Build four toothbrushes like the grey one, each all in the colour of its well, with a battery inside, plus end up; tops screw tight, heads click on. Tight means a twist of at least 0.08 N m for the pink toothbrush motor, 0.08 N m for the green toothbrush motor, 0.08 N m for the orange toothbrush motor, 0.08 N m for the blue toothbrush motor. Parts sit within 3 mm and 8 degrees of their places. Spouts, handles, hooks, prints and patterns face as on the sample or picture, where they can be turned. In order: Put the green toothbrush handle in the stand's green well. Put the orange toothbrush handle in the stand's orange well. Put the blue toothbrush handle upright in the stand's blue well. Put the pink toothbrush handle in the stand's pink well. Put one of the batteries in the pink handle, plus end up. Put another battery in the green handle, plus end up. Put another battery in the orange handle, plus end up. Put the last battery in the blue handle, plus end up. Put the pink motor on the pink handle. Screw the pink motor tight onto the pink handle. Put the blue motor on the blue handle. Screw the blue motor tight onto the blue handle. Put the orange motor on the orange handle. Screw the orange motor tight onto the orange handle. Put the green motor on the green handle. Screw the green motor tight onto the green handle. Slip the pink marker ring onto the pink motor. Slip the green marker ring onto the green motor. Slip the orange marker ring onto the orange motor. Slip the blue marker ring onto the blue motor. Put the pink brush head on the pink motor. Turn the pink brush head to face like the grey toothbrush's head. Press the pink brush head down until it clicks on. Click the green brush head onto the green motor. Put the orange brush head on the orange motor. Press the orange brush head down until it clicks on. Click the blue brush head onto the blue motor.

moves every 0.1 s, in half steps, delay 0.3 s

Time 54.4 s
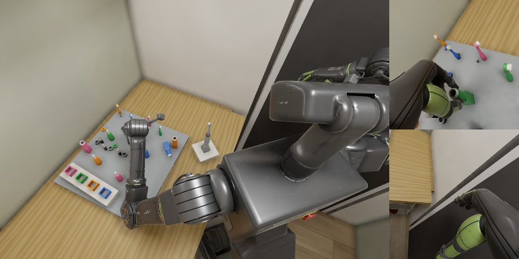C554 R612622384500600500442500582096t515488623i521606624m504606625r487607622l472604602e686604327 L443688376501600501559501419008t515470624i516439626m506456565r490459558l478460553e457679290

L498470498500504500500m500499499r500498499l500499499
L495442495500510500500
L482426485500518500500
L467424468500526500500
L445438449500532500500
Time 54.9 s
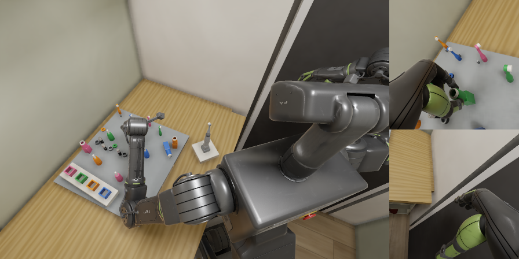C554 R613622384500600500442500582096t515488623i521606624m504606625r487607622l472604602e686604327 L442682375501600501556501417008t515470624i516438626m506455563r490457556l478458551e455677292

L428460434500534500500
L417482422500534500500
L414492417502536500500
L414498419500536500500t504482495
L414498419500536500500e490480460
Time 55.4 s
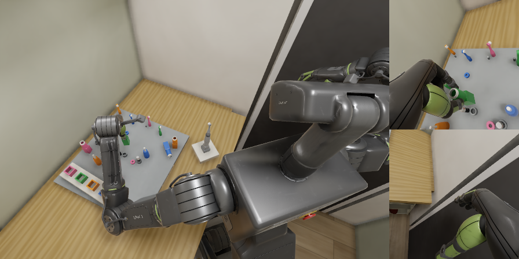C554 R612622384500600500442500582096t515488623i521606624m504606625r487607622l472604602e686604327 L427669361500600501531501405009t515470624i516438626m506455562r490457556l478458551e445668281

L414500419500536500500
L414500419500536502500
L417504424500536502500
L426510431500532502500
L445520449500524502500
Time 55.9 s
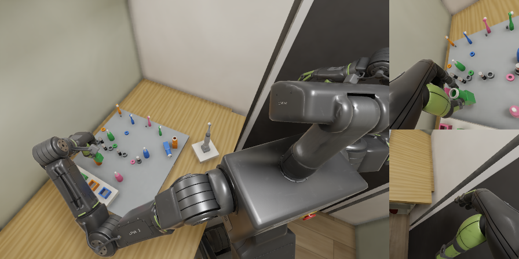C554 R612622383500600500442500582096t515488623i521606624m504606625r487607622l472604602e686604327 L403669339501600502498502400009t517470625i516438626m506455562r490457556l478458551e441662269

L468526471500516502500
L488518488
L498506498
hold
hold
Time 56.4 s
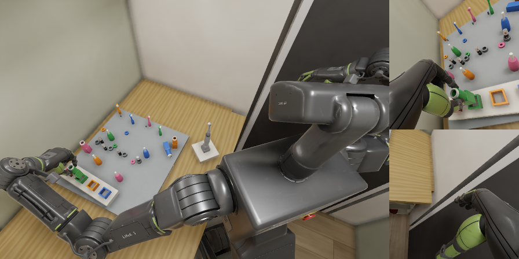C554 R612622383500600500442500582096t515488623i521606624m504606625r487607622l472604602e686604327 L390673328500600503478503402009t517470625i516438626m506455562r490457556l478458551e438656267

hold
hold
L502498502
hold
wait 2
L502500500500504500500
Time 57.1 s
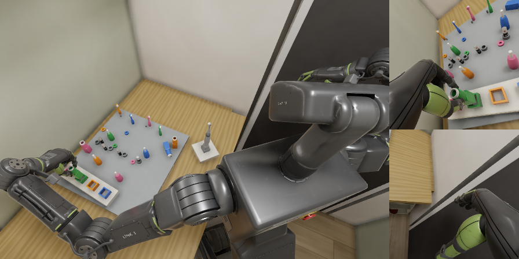C554 R612622383500600500442500582096t515488623i521606624m504606625r487607622l472604602e686604327 L390674328500600502479502402009t517470625i516438626m506455562r490457556l478458551e438656267

L502506500500510502500
L502508500500514502500
L502510500500510502500
L502510500500504500500
L502510500
L502508500
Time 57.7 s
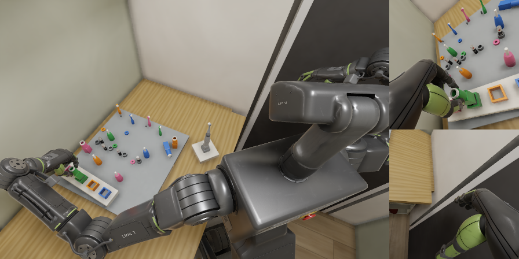C554 R612622383500600500442500582096t515488623i521606624m504606625r487607622l472604602e686604327 L390676328499600502471502404009t517470625i516438626m506455562r490457556l478458551e438656268

L502510500
L500510500
L500510500
L502510500t501482494
L502510502
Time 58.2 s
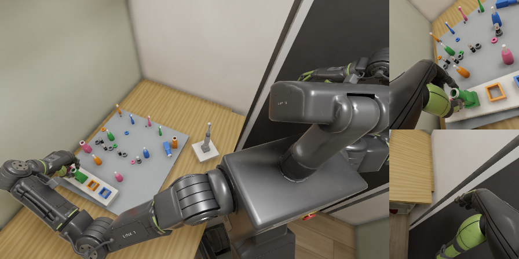C554 R612622383500600500442500582096t515488623i521606624m504606625r487607622l472604602e686604327 L390679328499600502471502404009t517470625i516438626m506455562r490457556l478458551e438657268

L500508502
L500504500
hold
hold
L502498500t502486496i501513496
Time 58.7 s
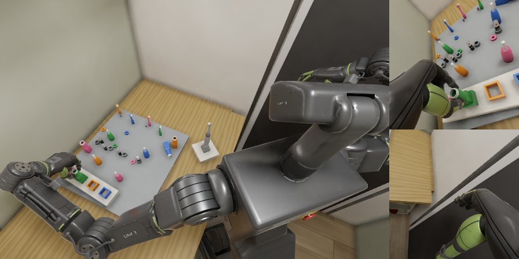C554 R612622383500600500442500582096t515488623i521606624m504606625r487607622l472604602e686604327 L390681328499600502471502404009t516470624i516438626m506455562r490457556l478458551e439658268

L502496500t500495499i500504499
Lt500501500i500499500
L500492502t500503500i500497500
L500472502500504500500t500505500i500496500
L506448503500508500500t500512499i500488499m500501505r500502504l501502504
